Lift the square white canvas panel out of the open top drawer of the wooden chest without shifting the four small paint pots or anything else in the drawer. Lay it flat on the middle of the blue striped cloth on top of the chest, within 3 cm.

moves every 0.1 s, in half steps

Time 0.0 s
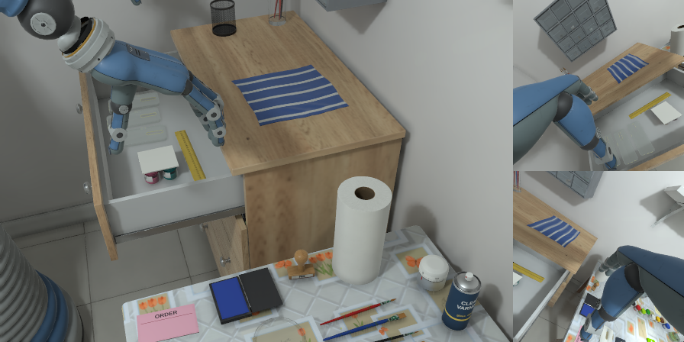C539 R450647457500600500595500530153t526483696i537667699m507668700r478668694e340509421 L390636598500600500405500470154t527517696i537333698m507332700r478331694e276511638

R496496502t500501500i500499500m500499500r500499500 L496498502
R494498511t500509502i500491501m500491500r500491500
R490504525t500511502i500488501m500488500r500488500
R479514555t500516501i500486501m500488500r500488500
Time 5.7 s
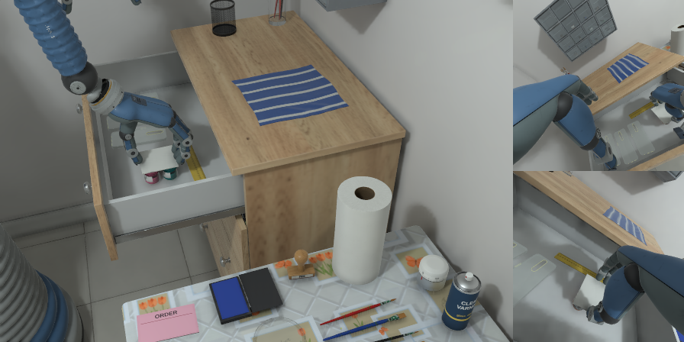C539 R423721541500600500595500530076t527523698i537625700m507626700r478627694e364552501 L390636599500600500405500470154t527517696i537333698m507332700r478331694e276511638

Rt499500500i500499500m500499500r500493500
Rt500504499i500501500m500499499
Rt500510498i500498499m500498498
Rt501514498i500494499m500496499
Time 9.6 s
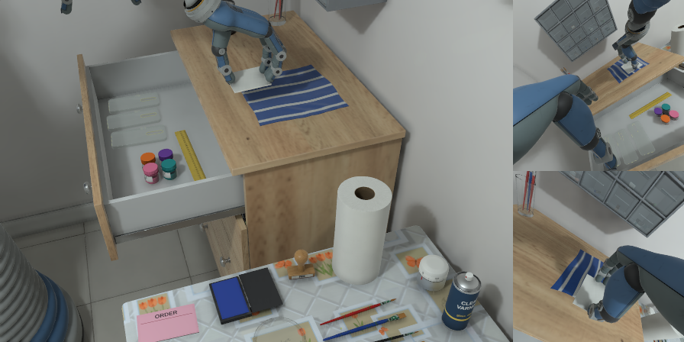C539 R490671561505600501595495530071t527527698i537621700m507626700r478620694e361562512 L390636599500600500405500470154t527517696i537333698m507332700r478331694e276510638

R598526528505500484500
R579536523505500484500
R562542516505500484500
R541546510506502487500
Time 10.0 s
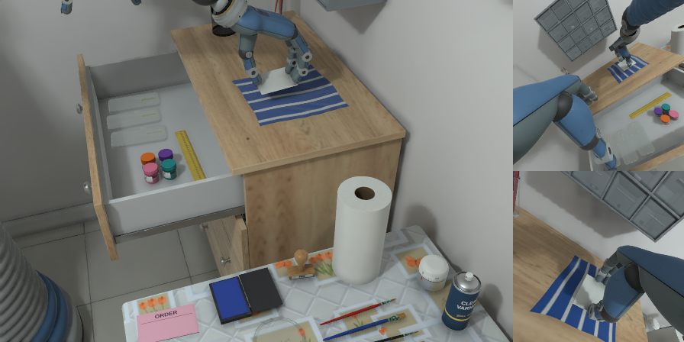C539 R506677566510599502595490530071t527527698i537621700m507626700r478620694e371584509 L390636599500600500405500470154t527517696i537333698m507332700r478331694e275510638

R523546503506502487500
R510538498
R501528496505500491500
R498514493
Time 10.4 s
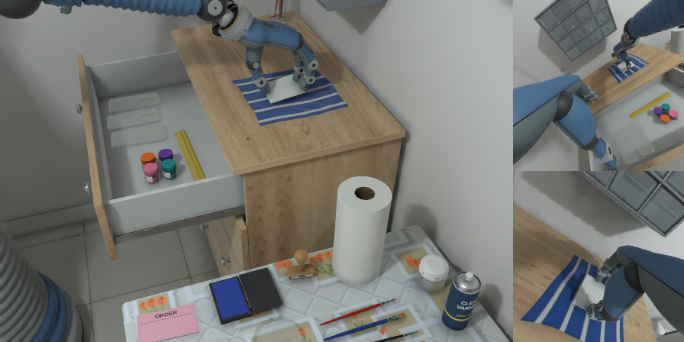C539 R510684567515599504594485529071t527527698i537621700m507626700r478620694e373593508 L390636599500600500405500470154t527517696i537333698m507332700r478331694e275510638

hold
hold
hold
hold
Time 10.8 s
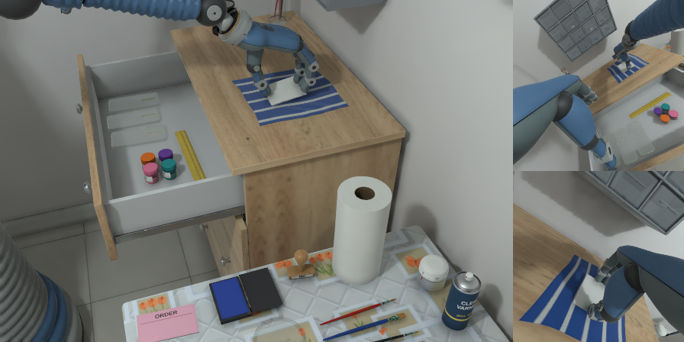C539 R510685567516599505594483529071t527527698i537621700m507626700r478620694e373594508 L390636599500600500405500470154t527517696i537333698m507332700r478331694e276510638

hold
Rt500508499i500497499m500497499r500502500
Rt500499500i500504500m500501500r500507500
R492494491t500493500i500508500m500504500r500510500
Rt500491500i500509500m500505500r500509500
Rm500504500
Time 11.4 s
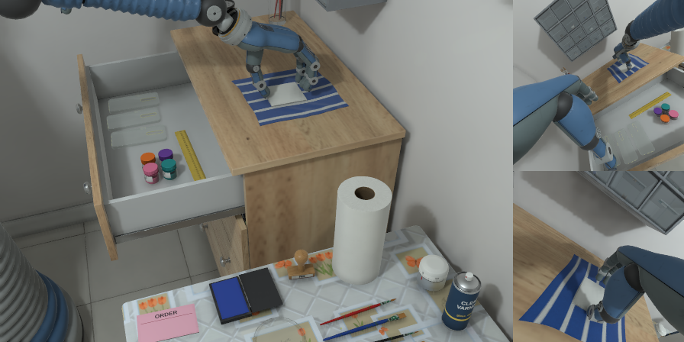C539 R510685567516599505594483529081t527522698i537628700m507629700r478630694e373593508 L390636599500600500405500470154t527517696i537333698m507332700r478331694e276510638

Rt500497500
hold
hold
R492490494
R492484494
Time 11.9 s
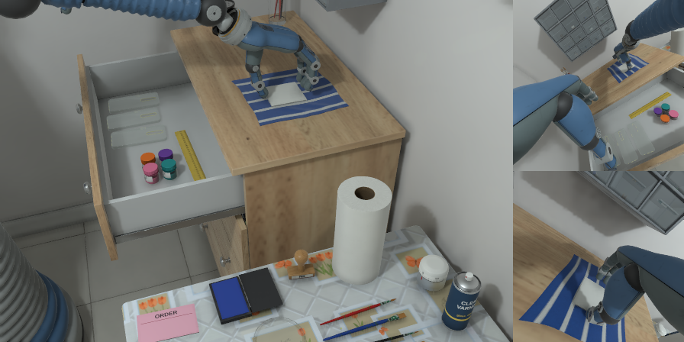C539 R510685567516599505594483529086t526519698i537631699m507631700r478631694e373593508 L390636599500600500405500470154t527517696i537333698m507332700r478331694e276510638

R492474494
R491462492
R482440488
R468418485
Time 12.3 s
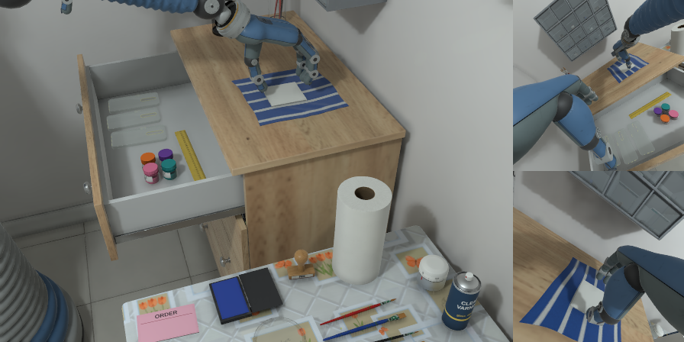C539 R509679567516599505594483529086t526519698i537631699m507631700r478632694e371588509 L390636599500600500405500470154t527517696i537333698m507332700r478331694e276510638

R452408480
R441408478
R445430479
R458452482
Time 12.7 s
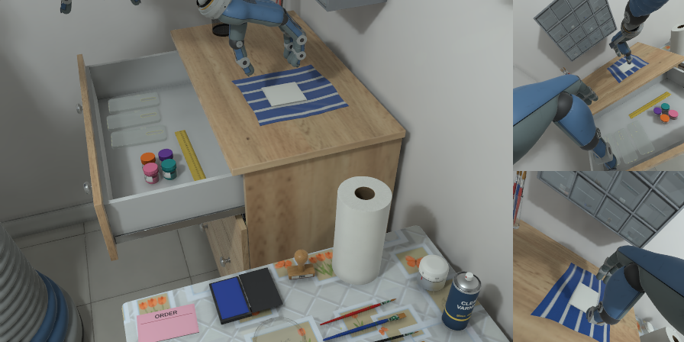C539 R500665564518598506594481529086t526519698i537631699m507631700r478632694e363565512 L389636599500600500405500470154t527517696i537333698m507332700r478331694e276510638

R477476487
R489490491
hold
hold
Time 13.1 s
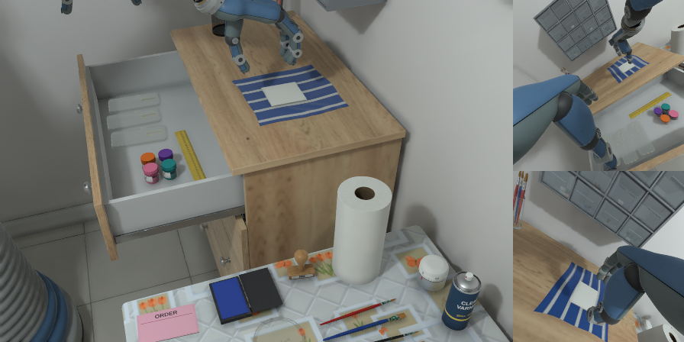C539 R499663564516599505594483529086t526519698i537631699m507631700r478632694e362561512 L390636599500600500405500470154t527517696i537333698m507332700r478331694e276511638

hold
hold
hold
hold
R497496495
